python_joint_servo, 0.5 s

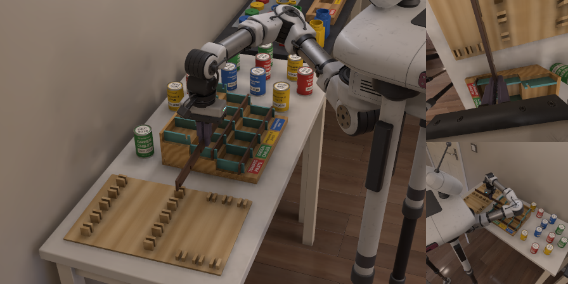R joints 30 105 -77 121 -71 92 -15, 571 220 140, 0 0 -100, 95 32 0, 5. Torso joints 593. Base. Camera -276 1234 1056, 51 -64 -57, -79 -61 -3
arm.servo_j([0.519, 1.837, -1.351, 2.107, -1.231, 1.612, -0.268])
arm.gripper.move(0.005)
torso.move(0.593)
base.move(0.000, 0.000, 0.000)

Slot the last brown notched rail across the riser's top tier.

arm.servo_j([0.757, 1.770, -1.332, 2.036, -1.280, 1.690, -0.558])
arm.gripper.move(0.000)
